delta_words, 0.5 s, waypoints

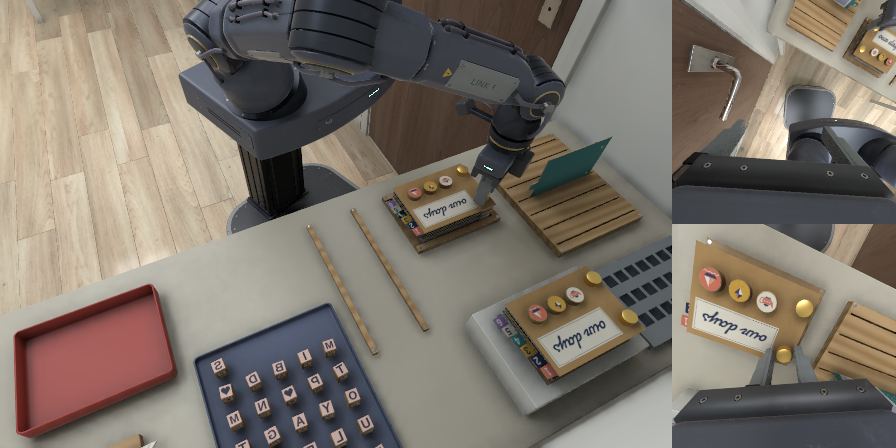R 276 605 517, -1 100 -1, 62 1 78, 28. L 301 313 882, 0 100 0, -70 0 -71, 110. Base. Camera 668, 0 81 59, 100 -1 0

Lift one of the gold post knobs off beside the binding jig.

R left 1 cw 63 close 1 L right 0 tipaway 0 B500500500
